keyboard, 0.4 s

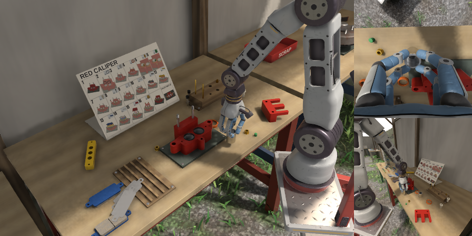R 174 856 1015, -1 100 0, -75 0 -66, 14, tips 20 -15 145, 18 15 145, -18 13 145, -18 -14 145. Base. Camera 1752, -3 61 79, 100 5 0

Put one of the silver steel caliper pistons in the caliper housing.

> a77 r53 w14 x14 thumb 1 3 -3 index 0 -6 -5 middle 0 -5 -4 ring 0 6 -5
